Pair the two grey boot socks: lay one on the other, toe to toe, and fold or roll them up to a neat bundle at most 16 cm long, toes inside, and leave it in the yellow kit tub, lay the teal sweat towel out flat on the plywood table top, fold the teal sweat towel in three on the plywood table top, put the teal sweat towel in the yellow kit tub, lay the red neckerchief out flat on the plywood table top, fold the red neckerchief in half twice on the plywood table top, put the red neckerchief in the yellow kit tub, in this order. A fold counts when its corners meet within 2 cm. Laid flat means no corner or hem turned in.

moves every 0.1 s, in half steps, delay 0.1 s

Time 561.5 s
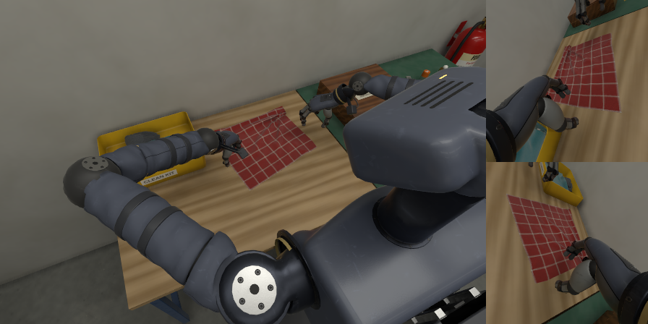C554 R566692433497600501401497517057t515511624i524583626m506582626r490540566l478539559e651627384 L489690394502600503454503411053t515487625i524419625m506419625r490460566l478461560e433605316

R495510495500462500500 L516510496500532500500e502514507
R495510497500462500500 L516510496500532500500e502518507
R495510497500462500500 L517510496500532500500
R495510497500462500500 L517510496500532500500
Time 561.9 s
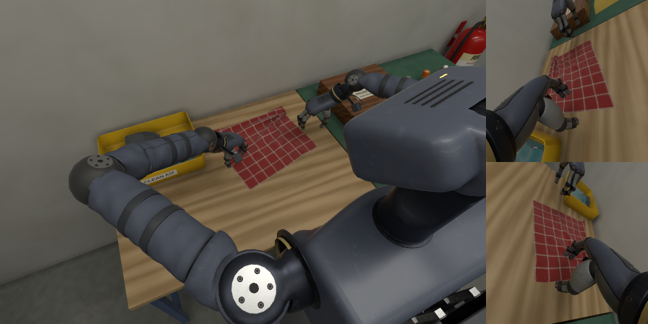C554 R565694432496600500401496488057t515511624i524583626m506582626r490540566l478539559e646630387 L493692393502600503435503424053t515487625i524419625m506419625r490460566l478461560e433609318

R495510497500462500500e464504520 L516510496500532500500
R495510497500462500500e462506519 L516510496500532498500
R495510497500462500500e460506519 L516510496500532498500
R495512497500462500500e461510515 L516510496500532500500
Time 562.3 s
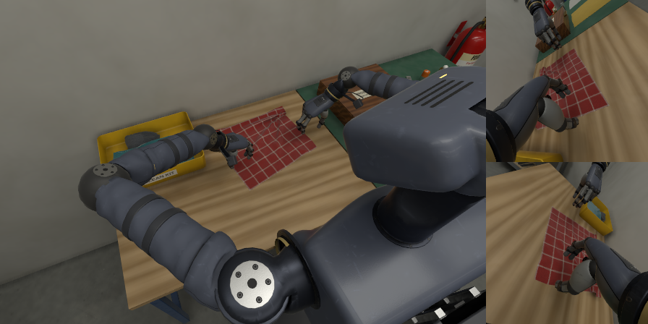C554 R563697432496600499408496461057t515511624i524583626m506582626r490540566l478539559e638632391 L496694392503600502419504441053t515487625i524419625m506419625r490460566l478461560e433618319

R495510497500462498500 L515512498500532500500
R497510497500462498500 L515514498500532500500
R495510497500464500500 L514514495500534500500
R495510497500464500500 L513514497502534500500
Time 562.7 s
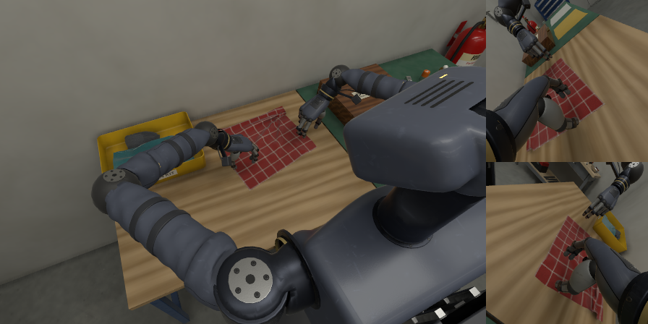C554 R563699431497600498423496437057t515511624i524583626m506582626r490540566l478539559e630634394 L500697392504600501407504462053t515487625i524419625m506419625r490460566l478461560e436624321

R495510497500462498500 L515514498500532500500
R496510499500462498500 L513514497500532500500e523516524
R497512497500462500500 L513516497500532500500
R497512497500462500500 L513514497500532500500
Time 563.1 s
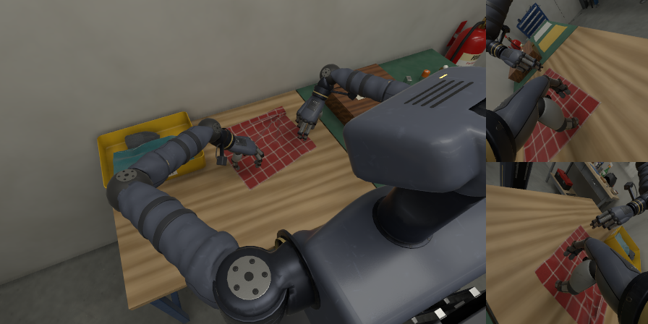C554 R562701430498600497443497418057t515511624i524583626m506582626r490540566l478539559e620635396 L502700391504600501401504486053t515487625i524419625m506419625r490460566l478461560e441629326

R495510497500462500500 L516514496500532500500
R495510497500464498500 L513514497500532500500
R495510497500468498500 L511514497500530502500
R497506497500476500500 L509510498500522502500
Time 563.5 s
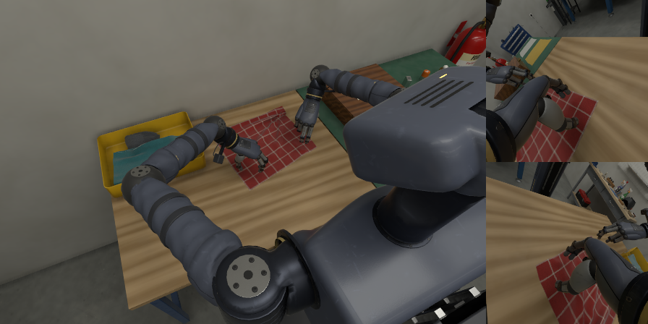C554 R561704430499600497468497405057t515511624i524583626m506582626r490540566l478539559e610636397 L505703390504600500401504510053t515487625i524419625m506419625r490460566l478461560e446632331

R499504498500484500500 L506506500500514500500
R500502498500492498500
hold
R500500500500500500500
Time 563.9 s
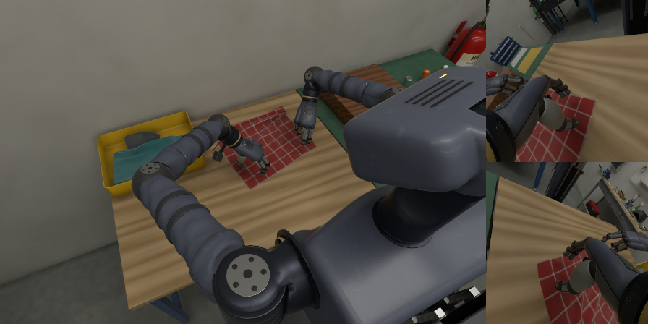C554 R560704429499600497478497403057t515511624i524583626m506582626r490540566l478539559e608637397 L506705390504600499402504519053t515487625i524419625m506419625r490460566l478461560e448633332

R500500500
L500502500
R500506500e496498501 L500508500
R500516500e492502500 L500516498
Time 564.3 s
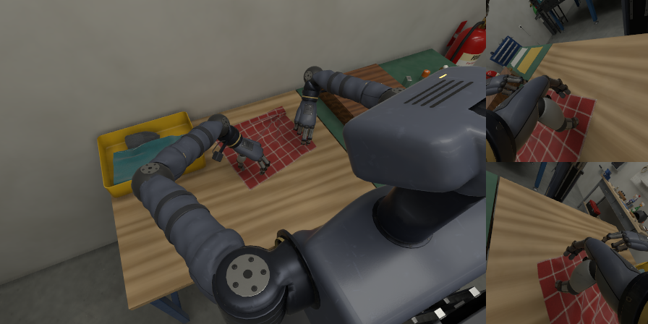C554 R560705429499600497477497403057t515511624i524583626m506582626r490540566l478539559e607636397 L506705390504600499402504519053t515487625i524419625m506419625r490460566l478461560e448634332

R500528500e485508500 L500526498
R500536500e481516495 L500536500e507514504
R500540500 L500540500
R500540500 L500538500
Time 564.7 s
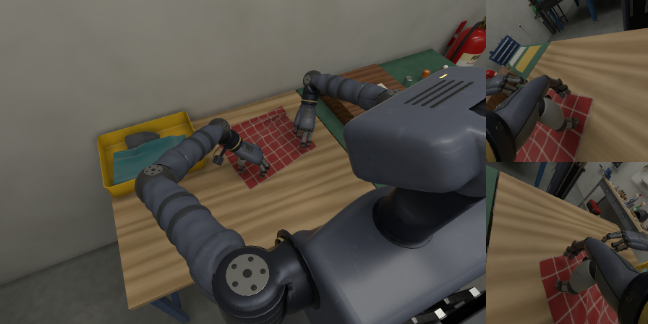C554 R560711430499600497477496403057t515511624i524583626m506582626r490540566l478539559e604639396 L506711390504600499402504518053t515487625i524419625m506419625r490460566l478461560e450637333

R500530500 L500532498
R498520500 L500520500
R500512500 L500514500
hold
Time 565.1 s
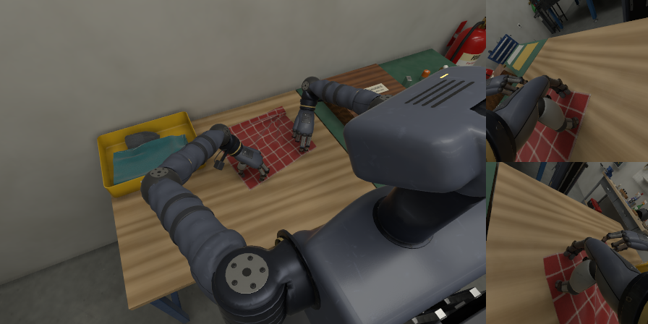C554 R560716429499600497477497403057t515510624i524583626m506582626r490540566l478539559e601641395 L506715390503600500402503518054t515487625i524419625m506419625r490460566l478461560e452639333

Rt500506500i500495500m500494500 Lt500495500i500505500m500505500
hold
Ri500495499m500494499 Li500505500m500505500
Rt500505500i500495499m500494499 Lt499495500i500505500m500504500
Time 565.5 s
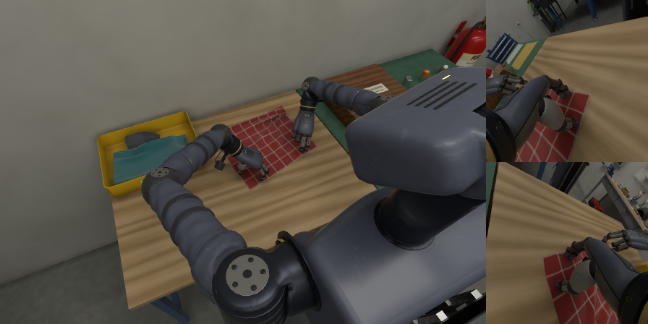C554 R560716430499600498477498403051t515512624i524578626m506577626r490540566l478539559e601641395 L506716390502600500402502518049t516487624i524423625m506423625r490460566l478461560e452639333

Ri500495500m500495500 Li500505500m500504500
Rm500495500 Li500505500m500504500
Rt500506500i500496500m500495500 Lt499495500i500505500m500504500
Ri500496500m500495500 Lt499494500i500505500m500504500
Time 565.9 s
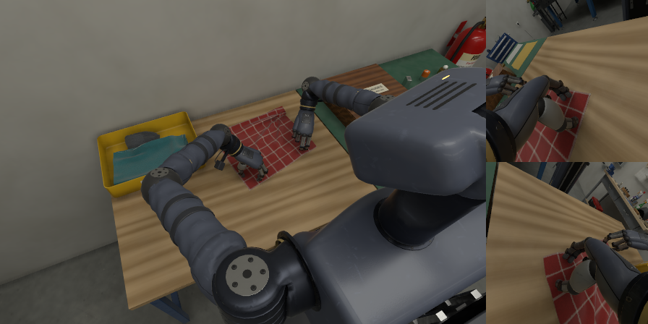C554 R560716430499600499477498403045t515512624i524573625m506571625r490540566l478539559e601641395 L506716390502600500402502518043t516486624i524429625m506428625r490460566l478461560e451639333

Rt500501500i500496500m500495500 Li500505500m500504500
Ri500496500m500495500 Li500505500m500504500
Ri500496500m500495500 Lt500493500i500505500m500504500
Ri500496500m500495500 Li500505500m500504500
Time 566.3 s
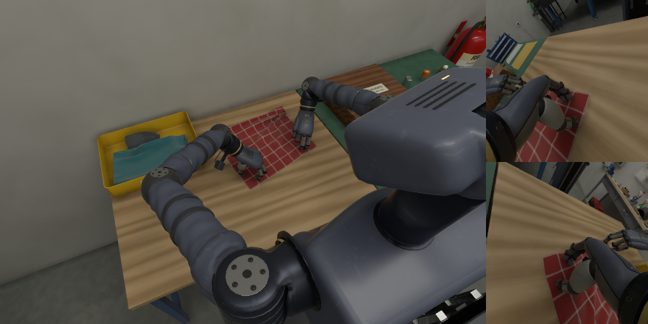C554 R560716430499600498477498403039t515512624i524568625m506564625r490540566l478539559e602641395 L506716390502600500402502518036t515485625i524436625m506433625r490460566l478461560e451639333

R500510498i500496500m500495500 Lt500493500i500505500m500504500
Ri500496500m500495500 Lt500492500i500505500m500504500
Ri500496500m500495500 Li500505500m500504500
Ri500496500m500495500 Lt500491499i500505500m500504500
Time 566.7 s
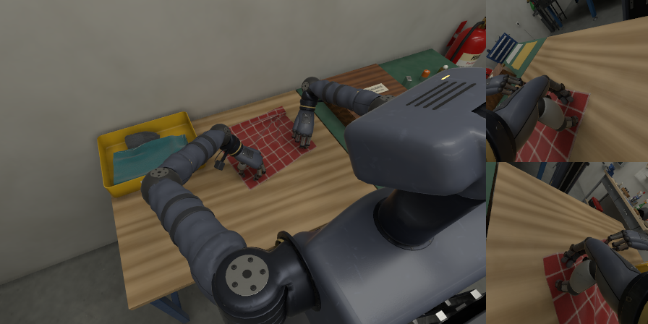C554 R560716430499600498477498403034t515511624i524563625m506558625r490540566l478539559e602641395 L506716390502600500402502518029t515484625i524442625m506438625r490460566l478461560e451639333

Ri500495500m500495500 Lt500490499i500505500m500504500
Ri500495500m500495500 Li500506500m500505500
Ri500495500m500495500 Li500506499m500505500
Ri500495500m500495500 Lt500491500i500506499m500505500
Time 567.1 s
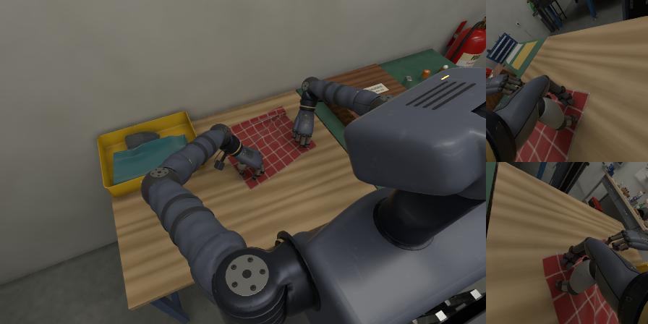C554 R560716430499600498477498403028t515511624i524557625m506552626r490540566l478539559e602641395 L506716390502600500402502518020t515481625i524448626m506444625r490460566l478461560e451639333

Ri500495500m500496500 Lt500491500i500504499m500505500
Ri500495500 Lt500490499m500505500
Ri500494499 Lt500488499m500505500
Rt500507500i500497499 Lt500488499m500504500
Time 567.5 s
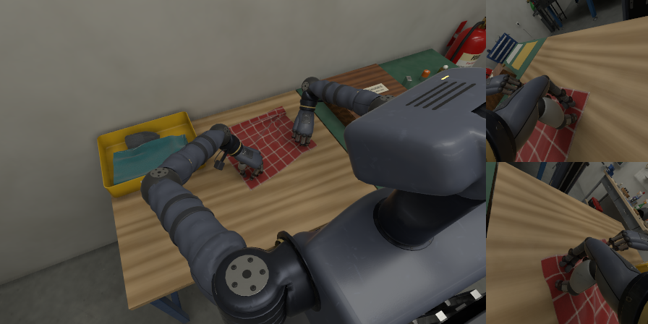C554 R560716429499600498477498403023t515511624i524551626m506547625r490540566l478539559e602641395 L506715390502600500402502518011t515478625i524453625m506450625r490460566l478461560e451639333

Rt500513500i499497499m500497499r500500499 Lt500489499
Rt500519498i498496498m500494497r500500497l501500497 Lt500489499
Rt501522497i498494498m499493496 Lt500489499
Rt501517497i499494498r500500497 Lt500489499
